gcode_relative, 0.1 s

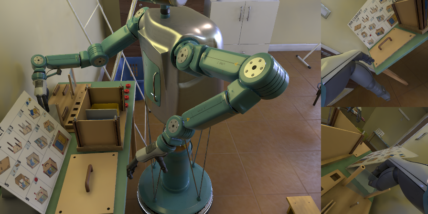R 600 -175 867, 4 20 -98, 21 96 21, 0, tips 15 39 124, 24 51 126, 7 53 124. L 293 379 881, 0 1 -100, -97 26 0, 96, tips 15 12 123, 21 -106 124, 4 -106 125. Base. Camera 491 990 1597, -31 -76 -57, -93 38 -1

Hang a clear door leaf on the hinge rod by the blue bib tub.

T1 G91 G1 X-0.1 Y0.2 Z8.7
